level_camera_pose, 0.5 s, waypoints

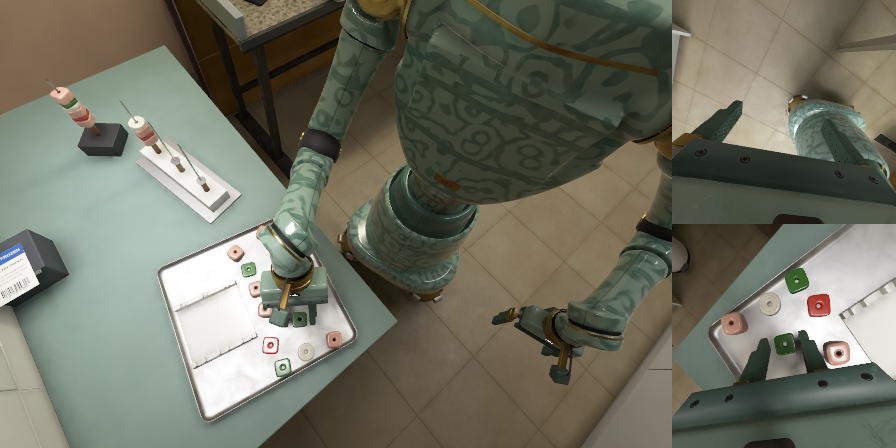R -42 632 82, 4 90 -43, -100 0 -9, 40. L 458 740 62, 0 100 0, -84 0 54, 110. Base. Camera 1413, 4 91 41, 100 -5 0
R489658270504590457400500491040 L615685266500600500416500554110 B500500500

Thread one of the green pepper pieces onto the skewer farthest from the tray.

R490660270504590457400500491040
